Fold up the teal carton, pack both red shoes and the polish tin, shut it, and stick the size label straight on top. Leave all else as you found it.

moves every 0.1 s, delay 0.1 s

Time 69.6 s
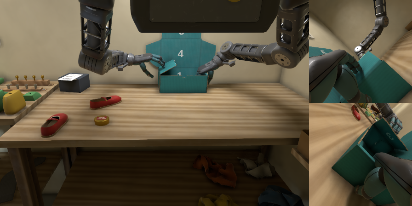C521 R566592551494598520400494497005t515536624i520556624m504557624r488557621e625533463 L506573549566573516425565514068t515495624i521412625m504412625r487411622e447540461

Rt502512496 L515505499500498508500
hold
Li500501500
hold
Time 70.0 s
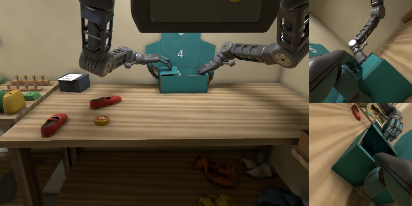C521 R566592551494598520400494497005t515536623i520556624m504557624r488557622e625533463 L511575548559579517419558512069t515495624i521410625m504412625r487411622e448541460

L500501498t500495500m500505500r500504500
L501501495500497502500
L501502492500495503500t500495500m499500500r500504500
L502503494499495507500t501493500i500506501m500501500r500503500
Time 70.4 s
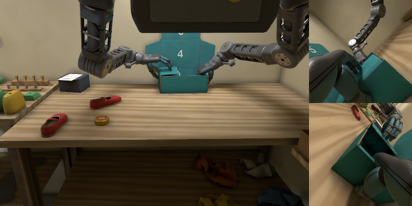C521 R566592551494598520400494497005t515536623i520556624m504557624r488558622e625533463 L511575547557580519418556509065t514492624i521411625m504414625r487415622e447542457

L503504498499496511500
Rr500498499 L504504500499497513500t501494500i500507500m500503500r500503500
L503505500499498512500t501494500m500503500
L502505500500498512500t502493500m500503500r500503500
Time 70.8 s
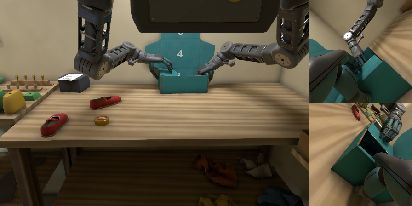C521 R566592551493598520400494497005t515536623i520556624m504557624r488558622e625533463 L512576547542589520409542504058t514489624i521415625m504416625r487418622e444542456

L502505500500498512500t502493500i499505500m500503500r500503500
L502504500499497511500i499505500m500503500r500503500
Ri500497499 L502504501499497511500t502494500i500506500m500503500r500503500
L501505500499498511500t501493500
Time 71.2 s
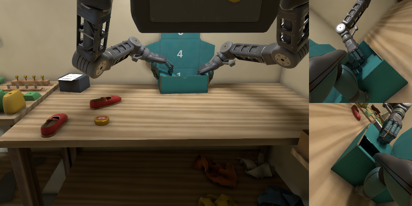C521 R566592551493598520400494497005t515536623i520556624m504557624r488558622e625533463 L512578547525594521403526501052t515486624i521418625m504420625r487422622e443541458

L501504500500498511500i500505500m500502500r500503499
L501504500500498511500t501493499m500503500
L501504500499498511500t501493499i500505500r500503500
Rt503512496 L500504501499498511500t501493499i500505499m500503499r500503500
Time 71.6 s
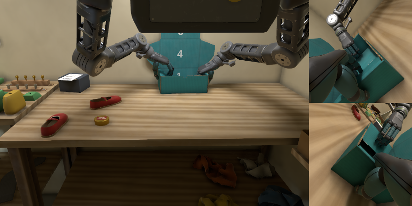C521 R566592551493598520400494497005t515536623i520556624m504557624r488558622e625533463 L511580547509597521400509498045t515482624i521421625m504423625r487425621e443539461

L500504500499498510500t501492499i500506499m500503499
Rr500499500 L500505499t501491499i499506499m500503499r500502500
L499506500500499502500t501491499i499506500m500503500
L498506499t501490499i500507500r500502500
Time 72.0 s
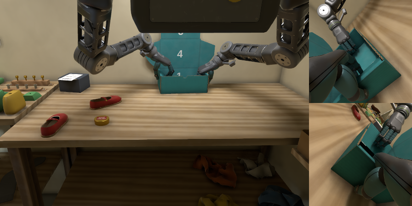C521 R566592551493598520400494497005t515536623i520556624m504557624r488558622e625533463 L511581548499598520400500495038t515479624i521425625m504426624r487428621e443538462

Rr500498499 L499506499t501489498i500507499m500503500r500502500
L498506499t501487498i500507499m500504500r500503500
L499506499t501487498i500508499m500504500r500503500
L499505499t501486497i500508499m500504499
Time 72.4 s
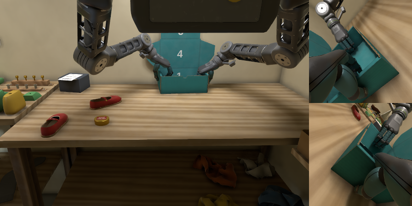C521 R566592551493598520400494497005t515536623i520556624m504557624r487558622e625533463 L510583548499598521400500495029t515474624i521430625m504430625r487431621e443539462

L499505499t502485496i500509498m500504499r500503500
Rr500499500 L499505499t502484496i499508498m500504499r500503500
L500504499t502484496i499508498
L500503499t502485496i499508499m500503500r500502500
